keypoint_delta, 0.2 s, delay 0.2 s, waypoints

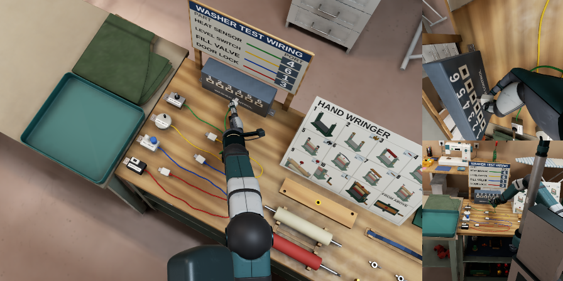R 66 1253 518, -13 6 99, 12 99 -4, 5, tips 15 31 124, 17 56 126, 6 45 63. Base. Camera 1337, 0 95 31, 100 0 0

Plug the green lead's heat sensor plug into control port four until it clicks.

R502508513502502501501493502t502515495i502485494m500500500 B500500500
